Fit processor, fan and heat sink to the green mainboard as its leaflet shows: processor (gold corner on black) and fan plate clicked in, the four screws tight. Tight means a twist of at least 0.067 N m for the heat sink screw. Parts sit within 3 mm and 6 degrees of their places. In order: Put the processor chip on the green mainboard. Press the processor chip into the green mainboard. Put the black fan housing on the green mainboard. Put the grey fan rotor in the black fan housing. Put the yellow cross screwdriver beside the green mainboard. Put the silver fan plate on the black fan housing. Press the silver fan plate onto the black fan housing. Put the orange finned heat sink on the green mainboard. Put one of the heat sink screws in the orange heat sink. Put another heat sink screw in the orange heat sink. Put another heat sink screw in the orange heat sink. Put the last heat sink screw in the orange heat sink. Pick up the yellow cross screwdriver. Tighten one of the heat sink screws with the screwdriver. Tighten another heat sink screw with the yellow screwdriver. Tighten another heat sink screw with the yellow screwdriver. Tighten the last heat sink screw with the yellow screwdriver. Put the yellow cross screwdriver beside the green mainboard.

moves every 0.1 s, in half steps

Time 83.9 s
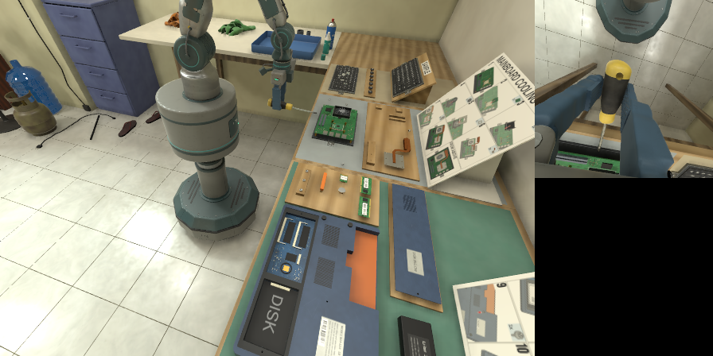C546 R516638486501600500532500595032e465494497

hold
hold
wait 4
R499498497
hold
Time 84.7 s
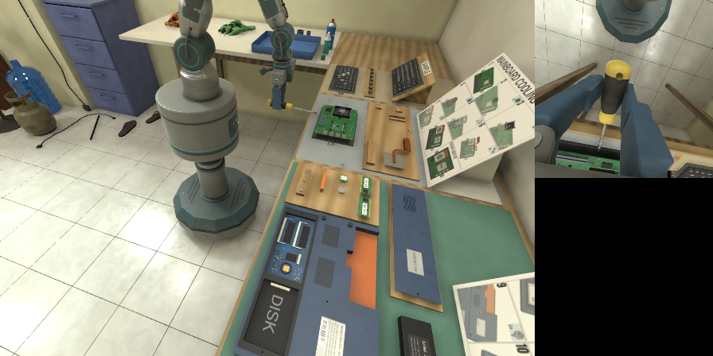C546 R516638486501600500532500595032e465494497

hold
hold
R504504498502502501500
R510510495503502502500
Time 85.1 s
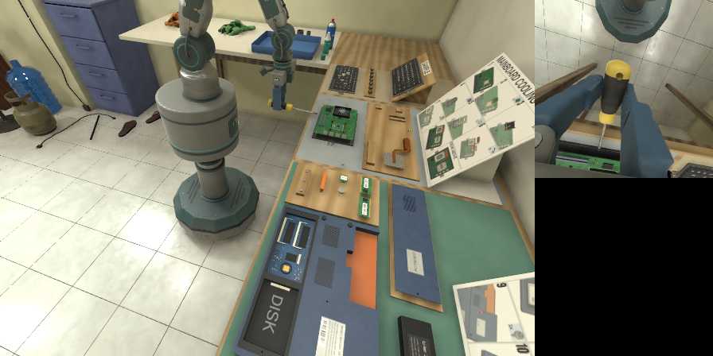C546 R517638485500600500533500594032e466494497

R522510490
R530504490
R541498487
R555498482
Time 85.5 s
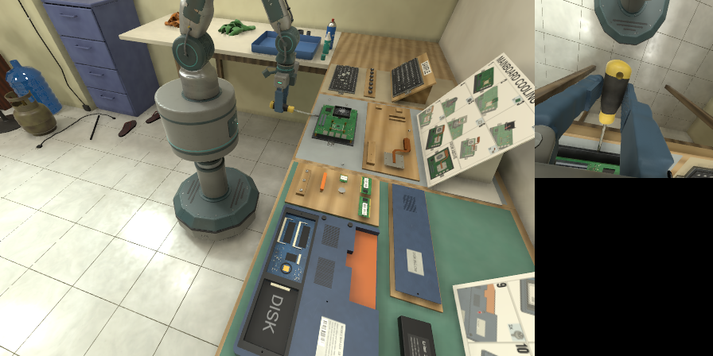C546 R518640485497600502534499594033e471496495

R565498478
R570498477
R568498476
R565496478
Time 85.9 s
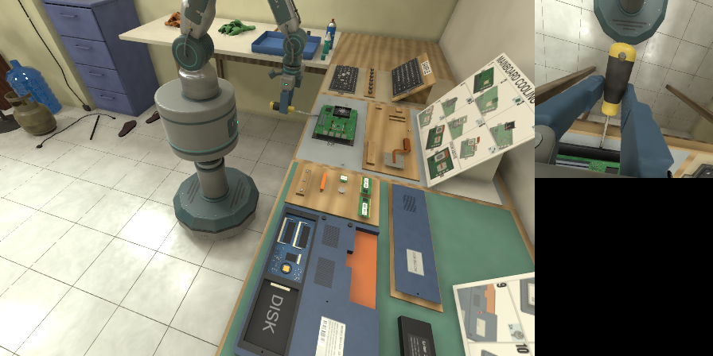C546 R524640482495600503535499594030e475498494

R559494480
R552494484
R542492488
R537494490
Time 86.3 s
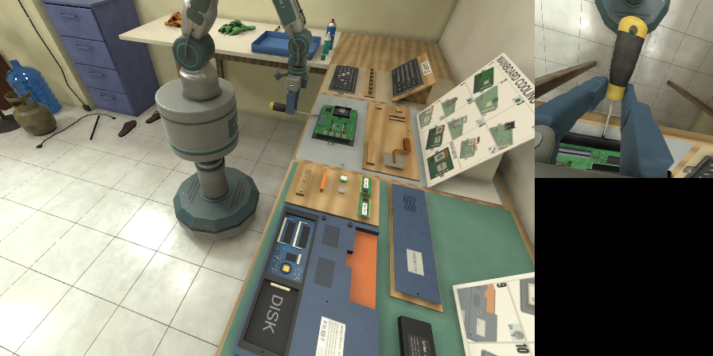C546 R530640481498600502534499594026e477499493

R541494487
R539496486499498495493
R541496487498498492504
R542494485498496492500
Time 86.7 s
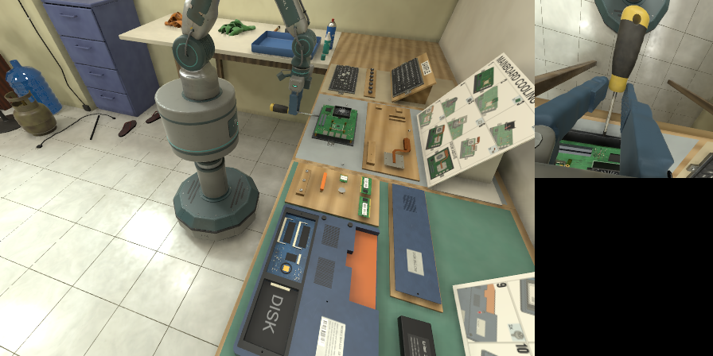C546 R532640480497600502535499594025e480500492

R547494484
R538494488
R518498494
hold
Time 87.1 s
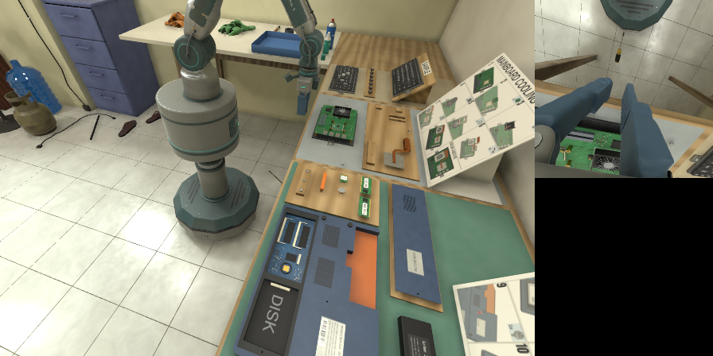C546 R540640477500600501533499594020e482502492

hold
R497498501
hold
hold
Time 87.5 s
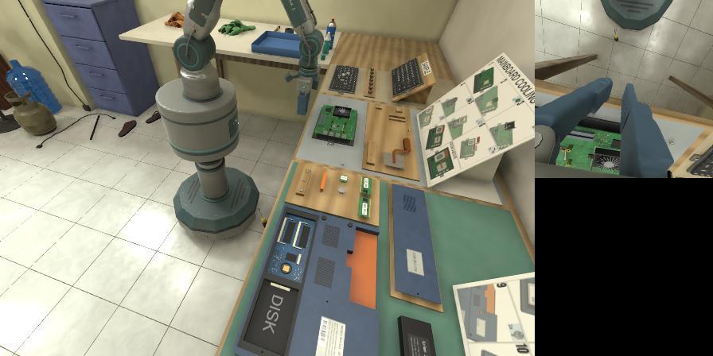C546 R540640477500600501533499594020e482502492

hold
hold
hold
hold
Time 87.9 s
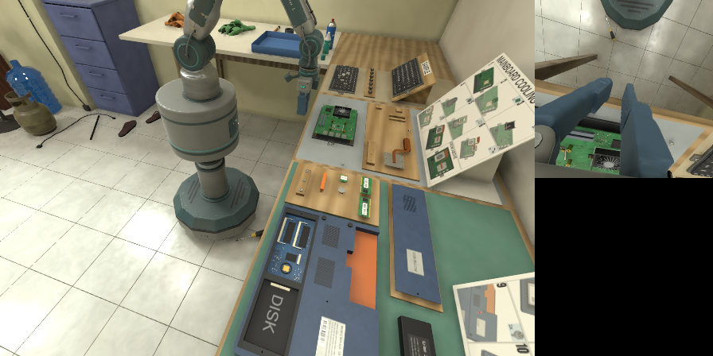C546 R540640477500600501533499594020e482502492

hold
hold
hold
hold
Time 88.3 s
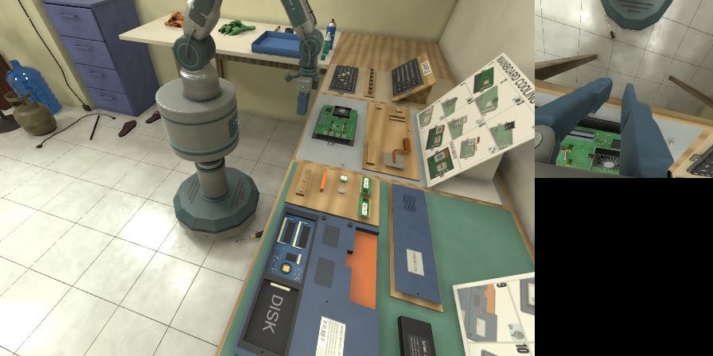C546 R540640477500600501533499594020e482502492

hold
hold
R477476507503500511540
R455454513507500523500
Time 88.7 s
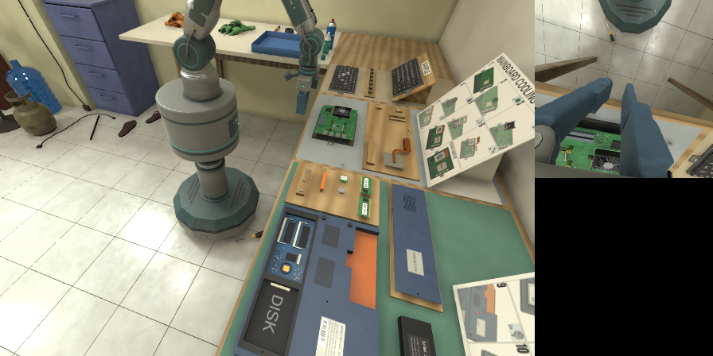C546 R537637478496600502533499594023e481501492

R437436518509498531500
R432434520512498535500
R429430520510500537500
R430430519510500537500
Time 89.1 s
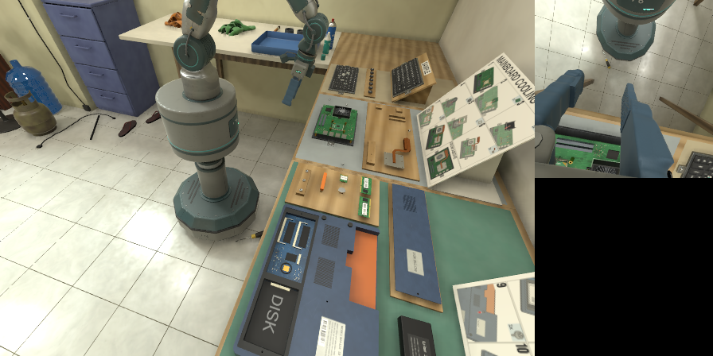C546 R524624482474596509533500595060e475498493

R436436517510500534500
R446446516509500531500
R457458514506500525500
R469468509506498518500
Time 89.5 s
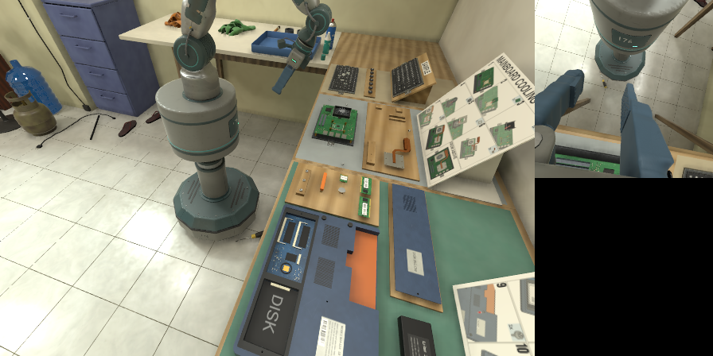C546 R515615484457589514532501595060e472497494

R482482506
R492492502501500505500
hold
hold
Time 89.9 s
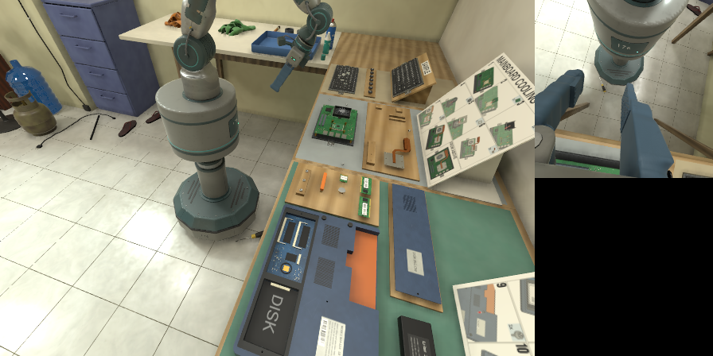C546 R514613485454588515532501595060e472497494

hold
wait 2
R496482484498510496525
R494464464498522492500
R491442441496534488500
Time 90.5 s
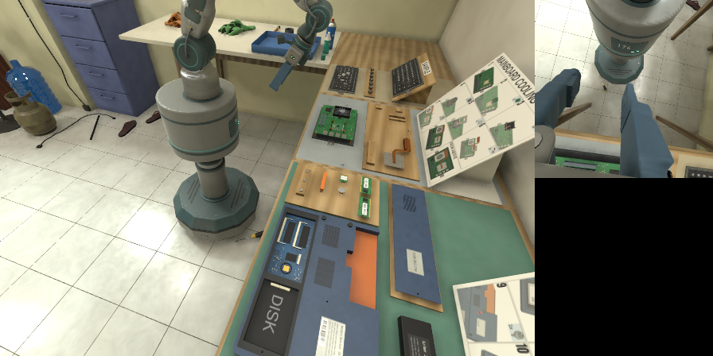C546 R513610482457589517538501592074e469496493

R491432429494540487500
R491424422490544485500
R490424419489546487500
R490422419487546487500
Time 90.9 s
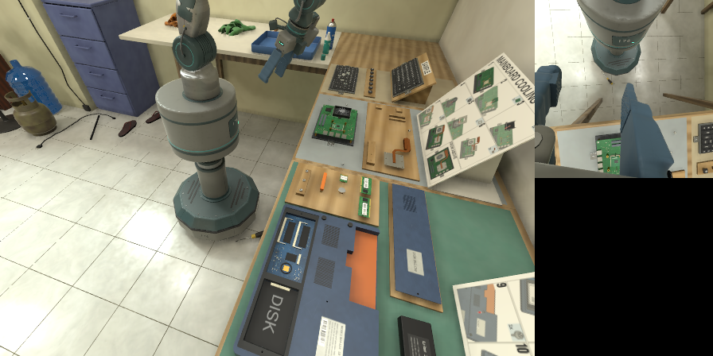C546 R512596467472593523564500577085e456492492

R490424419487546487500
R490422419486546489500
R489422418485546491500
R490422417484546492500
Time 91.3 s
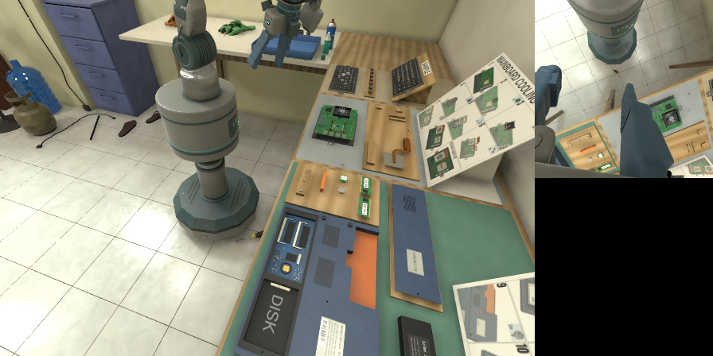C546 R510581450487597521585500552085e448490493

R490422417484546492500
R489424418484546495500
R489426421484544495500
R489434430483540497500
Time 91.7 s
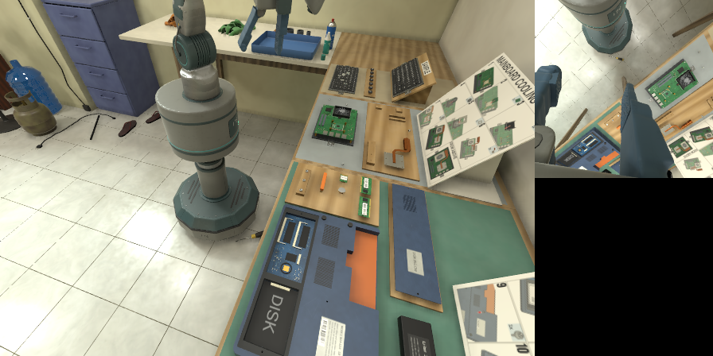C546 R508566433497599514597500523085e445490492

R490442440485534498500
R494456456489524498500
R495468469493516500500
R496484484496508500500
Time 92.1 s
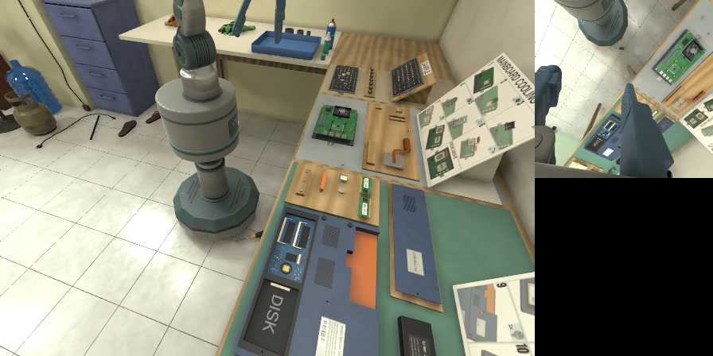C546 R507557423500600506600499504085e445490491

R498492496497504501500
R498498503
hold
hold
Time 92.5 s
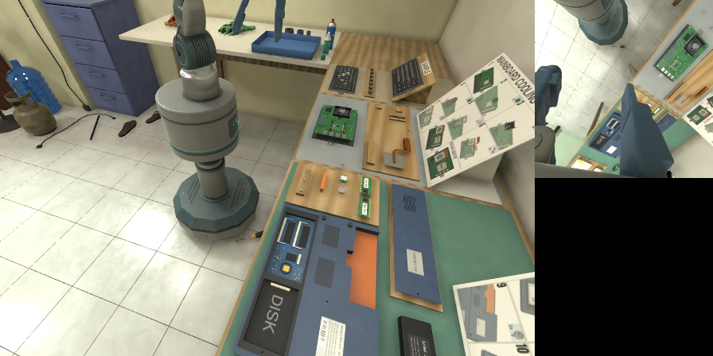C546 R507557422500600505600500502085e445490491

hold
hold
R500498504
hold
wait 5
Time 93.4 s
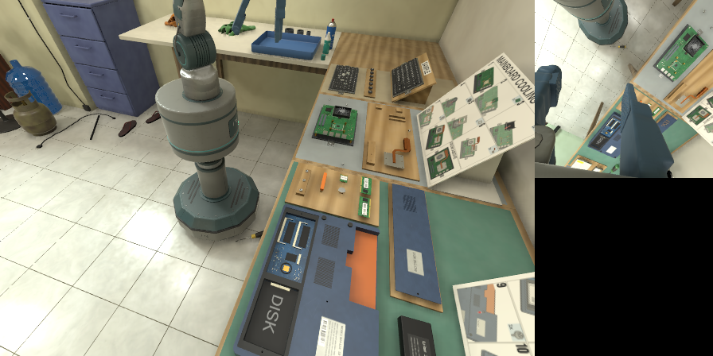C546 R507557422500600505600500502085e445490491

R498496503498522499500
R498496503498544499500
R498498503497562501500
R497498501497568501500
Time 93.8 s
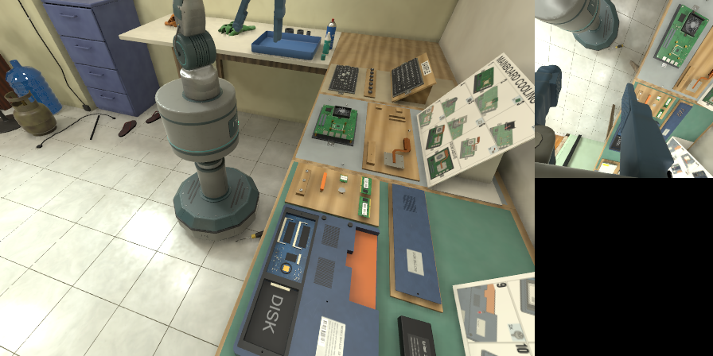C546 R507557422501600504596500471085e445490492

R499498502497570501500
R496496502497572501500
R498496503496572502500
R499496502496570502500
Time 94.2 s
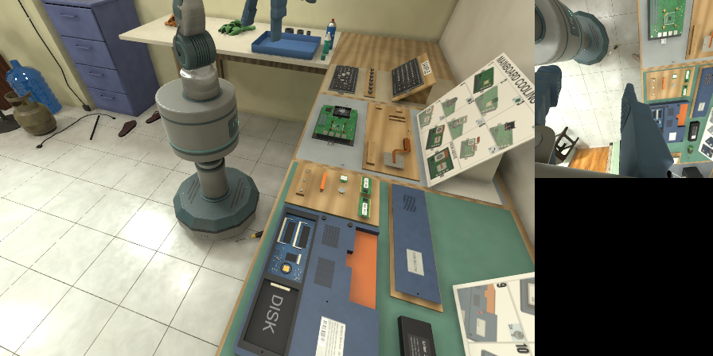C546 R507556422501600501570500429085e444490493

R499498502499562502500
R497498501499554502500
R496498502499540502500
R498498503499528502500
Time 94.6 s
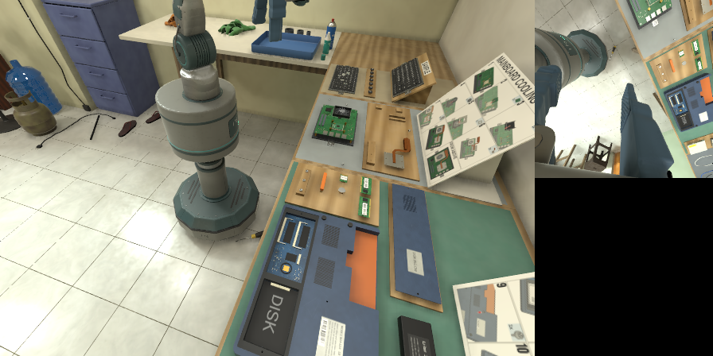C546 R507557422500600500542500409085e444490493

R498498503500514500500
hold
hold
hold
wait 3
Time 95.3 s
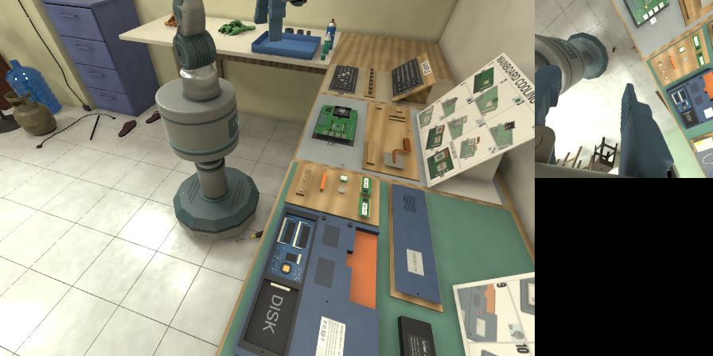C546 R507557422500600501538501408085e444490493

B497499500
B486495500
R496496502 B471489500
B456484499
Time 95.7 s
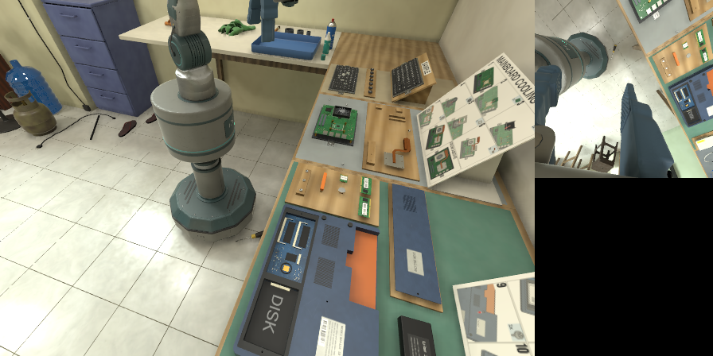C546 R500557421500600500538500408085e438490492

B447481499
B444480499
B447481499
B455484499
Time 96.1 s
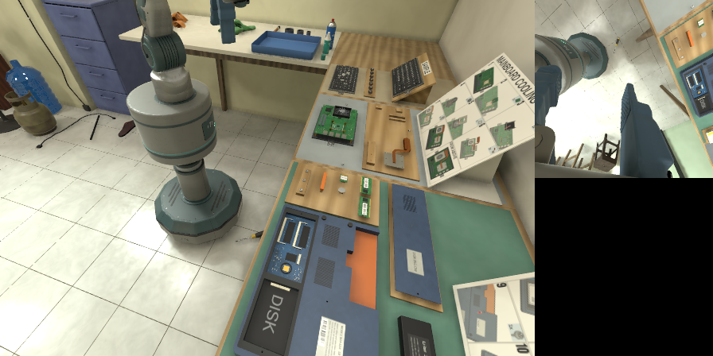C546 R476556416500600501538501408085e417490487

B468489500
B484494500
B495494500
B499486500
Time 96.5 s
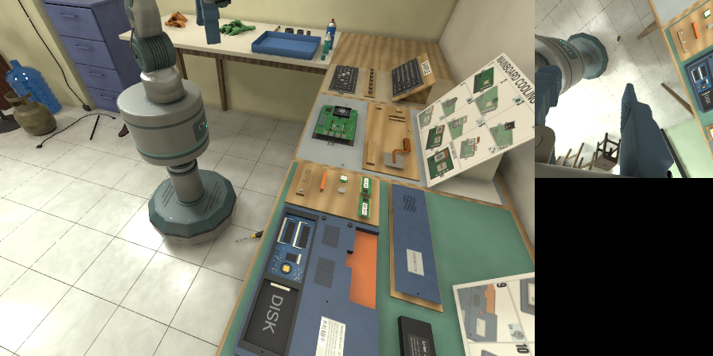C546 R470556414500600500538500408085e408490485

B498473500
B497460499
B496450499
B495442499
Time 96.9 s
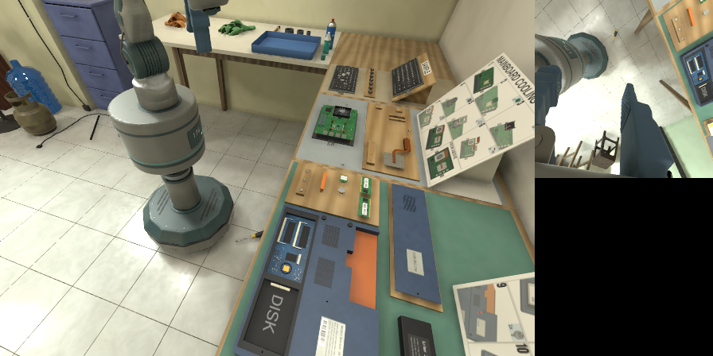C546 R466556398500600500538500407085e404490471

B494436500
B493431499
B493428499
B493428499
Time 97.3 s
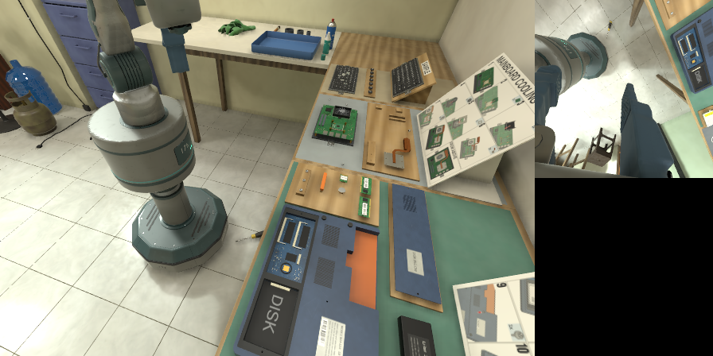C546 R459556371500600500538500407085e398490445

B494431499
B494437499
B495444499
B495453500
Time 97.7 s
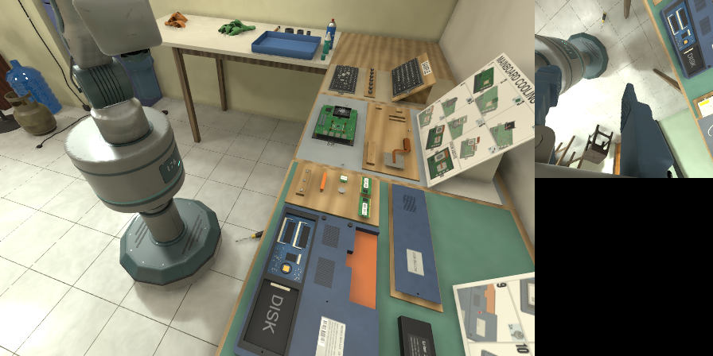C546 R453557347500600501537501407085e391490420

B496463500
B497475500
B499488500
B503494500
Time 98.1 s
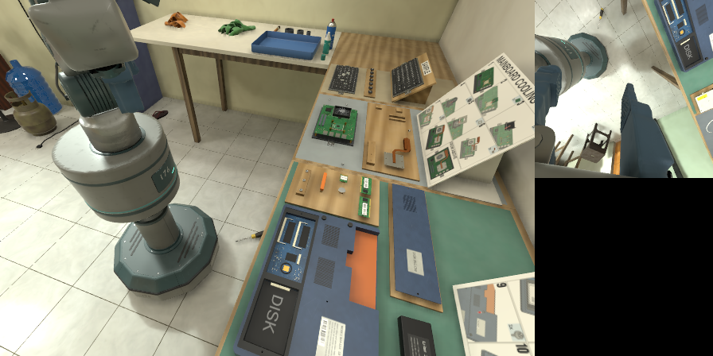C546 R451557338500600501537501407085e388490410

B509493500
B517486500
B525478500
B532471500
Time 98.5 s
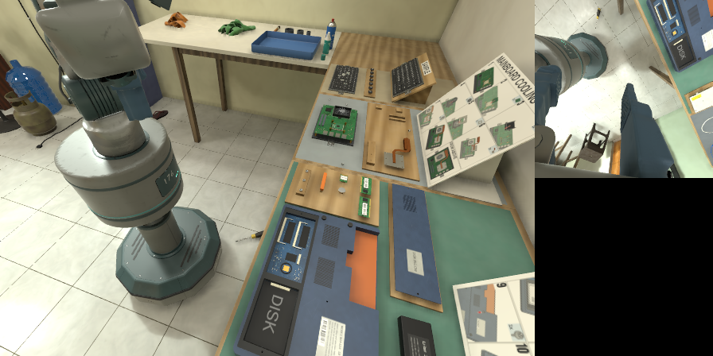C546 R457556331500600500537500407085e394490403

B538466500
B543461500
B548456500
B552453500
